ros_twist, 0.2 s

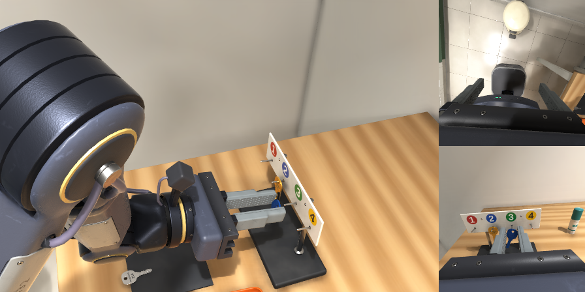R 140 -639 112, -12 -98 -17, -99 12 1, 22. L 445 -12 273, 0 0 -100, 0 -100 0, 110. Camera -205 -385 633, 64 -32 -70, -43 -90 2

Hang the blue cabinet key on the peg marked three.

right_twist: {linear: {x: -0.002, y: -0.004, z: 0.002}, angular: {x: -0.02, y: 0.00, z: -0.01}}
right_gripper: {position: 0.013}
left_twist: {linear: {x: 0.000, y: 0.000, z: 0.000}, angular: {x: 0.00, y: 0.00, z: 0.00}}
left_gripper: {position: 0.110}
